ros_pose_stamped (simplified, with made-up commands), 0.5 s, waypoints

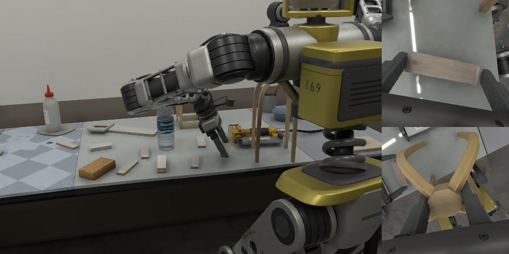R 325 -109 279, 0 0 -100, -45 -90 0, 43. L 392 42 46, -21 -39 -90, -86 51 -2, 103. Base. Camera -669 630 539, 87 -38 -33, -41 -91 -2
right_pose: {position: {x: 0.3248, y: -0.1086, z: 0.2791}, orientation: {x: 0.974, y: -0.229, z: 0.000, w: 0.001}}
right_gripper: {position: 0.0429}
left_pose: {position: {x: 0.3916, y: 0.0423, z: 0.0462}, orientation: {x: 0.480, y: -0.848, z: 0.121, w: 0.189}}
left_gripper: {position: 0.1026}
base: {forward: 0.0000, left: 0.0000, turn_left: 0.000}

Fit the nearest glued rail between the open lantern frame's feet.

right_pose: {position: {x: 0.3249, y: -0.1088, z: 0.2793}, orientation: {x: 0.974, y: -0.228, z: 0.000, w: 0.001}}
right_gripper: {position: 0.0336}
left_pose: {position: {x: 0.3972, y: 0.0578, z: 0.0507}, orientation: {x: 0.154, y: -0.984, z: 0.032, w: 0.083}}
left_gripper: {position: 0.0926}
base: {forward: -0.0002, left: 0.0000, turn_left: 0.000}
